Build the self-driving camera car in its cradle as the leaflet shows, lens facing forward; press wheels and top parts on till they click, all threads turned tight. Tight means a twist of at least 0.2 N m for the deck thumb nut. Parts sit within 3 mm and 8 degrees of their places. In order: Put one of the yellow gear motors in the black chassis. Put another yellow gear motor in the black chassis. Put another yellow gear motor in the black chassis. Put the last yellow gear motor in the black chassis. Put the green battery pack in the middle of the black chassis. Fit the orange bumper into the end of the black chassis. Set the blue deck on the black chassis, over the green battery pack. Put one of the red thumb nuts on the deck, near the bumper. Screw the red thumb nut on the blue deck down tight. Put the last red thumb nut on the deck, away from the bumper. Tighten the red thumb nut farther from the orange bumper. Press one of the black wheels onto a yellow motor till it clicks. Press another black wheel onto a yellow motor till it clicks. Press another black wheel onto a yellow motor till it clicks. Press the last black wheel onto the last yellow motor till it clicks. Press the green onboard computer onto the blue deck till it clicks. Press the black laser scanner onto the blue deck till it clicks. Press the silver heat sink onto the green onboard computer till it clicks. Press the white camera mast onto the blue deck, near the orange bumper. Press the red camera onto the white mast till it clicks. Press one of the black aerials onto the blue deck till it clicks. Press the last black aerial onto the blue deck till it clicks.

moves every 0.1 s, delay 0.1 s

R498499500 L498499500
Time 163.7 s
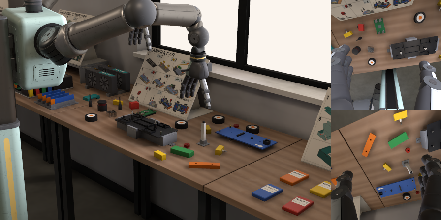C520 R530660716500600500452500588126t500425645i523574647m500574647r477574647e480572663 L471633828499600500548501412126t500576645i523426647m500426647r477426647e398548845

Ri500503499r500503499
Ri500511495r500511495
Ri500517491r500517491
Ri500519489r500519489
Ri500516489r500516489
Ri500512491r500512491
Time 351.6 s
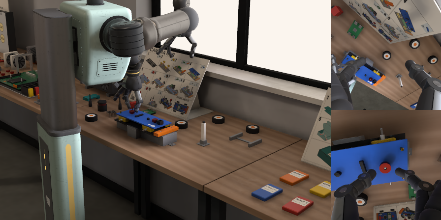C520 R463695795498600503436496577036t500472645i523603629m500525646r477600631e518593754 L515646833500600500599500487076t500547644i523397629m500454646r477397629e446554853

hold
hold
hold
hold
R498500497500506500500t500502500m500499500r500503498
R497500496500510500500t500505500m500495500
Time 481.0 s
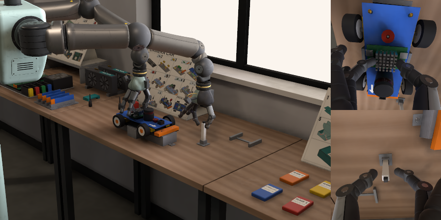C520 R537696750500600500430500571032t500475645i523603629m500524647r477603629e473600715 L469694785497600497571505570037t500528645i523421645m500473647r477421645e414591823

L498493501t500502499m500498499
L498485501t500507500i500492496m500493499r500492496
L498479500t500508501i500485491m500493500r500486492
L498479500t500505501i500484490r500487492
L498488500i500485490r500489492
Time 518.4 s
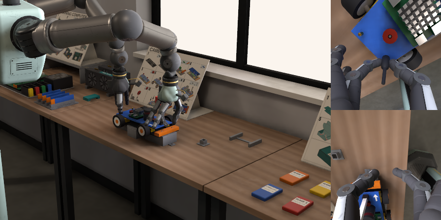C520 R505683720500600500427500431025t500478644i523602629m500521647r477601631e470582662 L448698794499600505501505400010t500514643i523420644m500487646r477423645e408581834

L499495500
hold
L498496500
hold
hold
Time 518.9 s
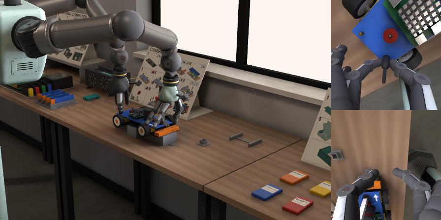C520 R505684720500600500428500431025t500478644i523602629m500521647r477601631e469582662 L448697794498600505501505400010t500514644i523422645m500487646r477423645e407581834

L499498500500501500500t500481491m500531483
Lt500497499m500506498
L499498500t500501500m500500501
L499499500m500500499
Lt500500499m500500499
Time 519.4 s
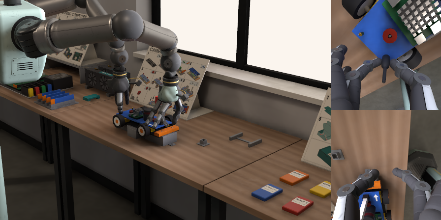C520 R505683720500600500428500431025t500478644i523602629m500521647r477601631e469582662 L448697794498600505500505400014t500516644i523422645m500485648r477423645e408581834

Lt500500499m500500499
L498495501t500504499i500498499m500497499r500498499
L498488501t500509500i500488494m500492499r500489494
L498479500t500509501i500486492r500483491
L499473500t500505501i500486492m500496500r500485491
L499474500t500502501i500487491r500489492
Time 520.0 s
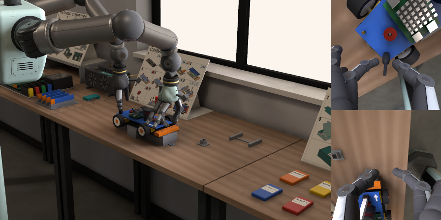C520 R505684720500600500428500431025t500478644i523602629m500521647r477601631e470582662 L448692794499600505500505400027t500523644i523413640m500478646r477413640e406577835

L498479501i500490492r500491493
L498488500
L499496500i500496496
Li500496496r500497498
Li500496496
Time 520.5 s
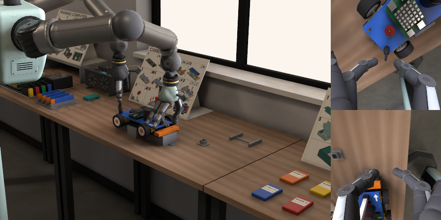C520 R505684720500600500428500431025t500478644i523602629m500521647r477601631e470582662 L448683794499600505500505400030t500525645i523402633m500477646r477399631e404572835

L498498501t500502500m500497500
L498492503500495499500t500503500
L498487506500489499500
L497490509500481499500i500494494
L497495511500475499500
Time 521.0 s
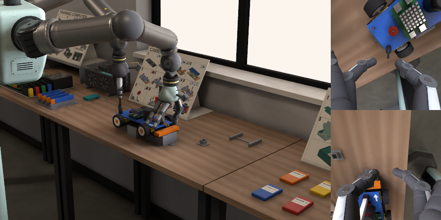C520 R505684720500600500428500431025t500478644i523602629m500521647r477601631e470582662 L448680795499600505512505401035t500527645i523402633m500474646r477397629e403571837

L498500513500473499500i500496496e496505509
L498502513500473498500i500496496e496506509
L497503513500472498500e496508510
L497502512500472499500i500496496
L497502512500472499500
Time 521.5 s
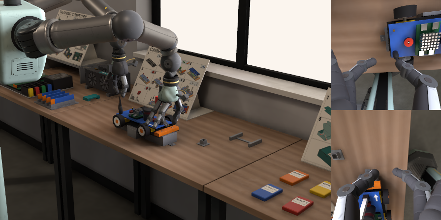C520 R505684720500600500428500431025t500478644i523602629m500521647r477601631e469582662 L447681802499600505560504420036t500527645i523402633m500474646r477397629e400573843

L497503513500473499500
L497503513500473499500
L497503513500472498500i500496496
L497503512500472498500
L497503513500472499500
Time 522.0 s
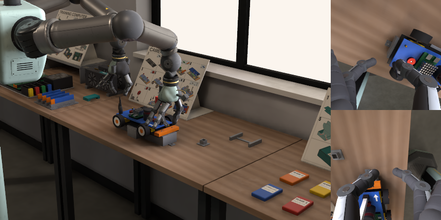C520 R505684720500600500428500431025t500478644i523602629m500521647r477601631e469582662 L446683809499600504592503461036t500527645i523402633m500474646r477397629e397578849

L497502513500473499500
L497503513500473499500i500494494
L497503513500472499500e495506507
L497502513500472498500i500496496e494506508
L497502512500473498500i500496496e495504506
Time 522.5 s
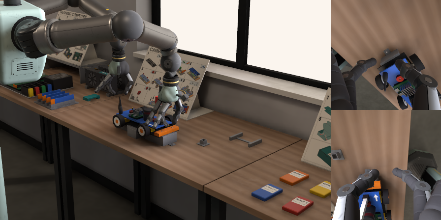C520 R505684720500600500428500431025t500478644i523602629m500521647r477601631e469582662 L446684816499600504599501513036t500527645i523401632m500474646r477397629e393582854

L497503513500472499500e496497503
L498503513500473499500i500496496e497497502
L498502512499473499500
L497503513499472499500
L497503513500472499500
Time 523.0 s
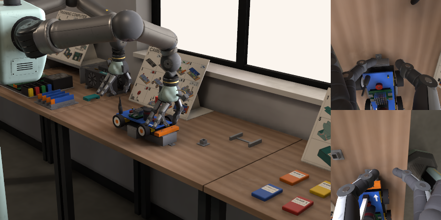C520 R505684720500600500428500431025t500478644i523602629m500521647r477601631e469582662 L445686822499600503579499561036t500527645i523402633m500474646r477397629e390583857

L497503512500472499500i500496496
L497502512500473499500
L497503513500473499500
L497503513500472499500e496499503
L497502513500472499500i500494494e497493501
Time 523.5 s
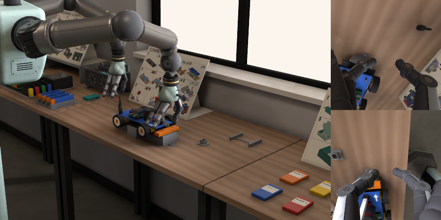C520 R505684720500600500428500431025t500478644i523602629m500521647r477601631e469582662 L444688829499600502537498593036t500527645i523402633m500474646r477397629e386587861

L497502512500473499500
L497503512500473499500i500496496
L497503513500472499500i500496496
L497503513499473500500
L498502512499473500500i500496496
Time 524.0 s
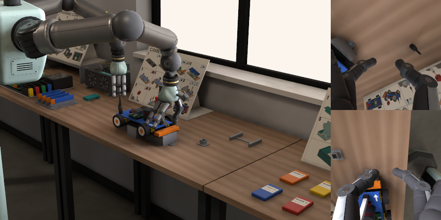C520 R505683720500600500428500431025t500478644i523602629m500521647r477601631e469582662 L443690836499600502485498599036t500527645i523402633m500474646r477397629e383588864

L497502512500472499500
L497503512500472499500e496503503
L497503513500473499500e499495500
L498502512500473499500i500496496e498496501
L498502512500473499500
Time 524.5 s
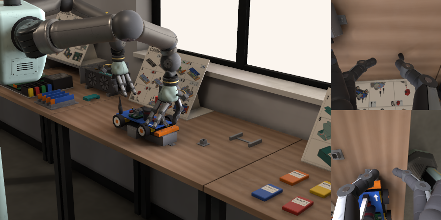C520 R505683720500600500428500431025t500478644i523602629m500521647r477601631e469582662 L442692843499600501437498578036t500528645i523402633m500474646r477397629e380590866

L497503512500472500500
L497503512500472500500
L497502512500473499500i500496496
L497503513500472499500i500494494
L497502513500472499500
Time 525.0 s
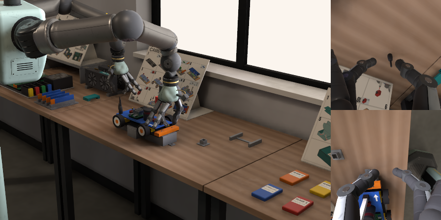C520 R505684720500600500428500431025t500478644i523602629m500521647r477601631e469582662 L442694849499600501406499535036t500528645i523402633m500474646r477397629e377593868

L497503512499473500500e498502502
L498503511499473500500i500496496e500496500
L498502512500472499500e499498500
L497503512500472500500e498504502
L497504512500474500500
